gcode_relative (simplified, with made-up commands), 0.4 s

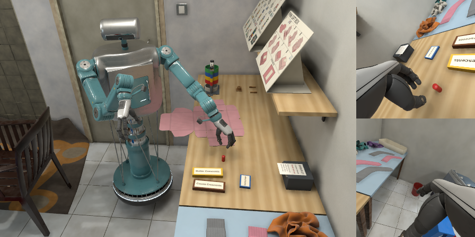R 611 -133 284, 22 21 -95, 72 -70 2, 96, tips 15 -17 120, 21 110 123, 4 111 122. L 666 320 87, 2 2 -100, -86 -52 -2, 27, tips 15 -26 124, 24 -68 126, 6 -68 125. Base. Camera 1668 -328 988, -79 31 -53, 39 92 -5

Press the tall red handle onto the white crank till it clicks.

T2 G91 G1 X19.9 Y-13.7 Z-1.4 A0.3 B-0.1 C-0.7 S27.8
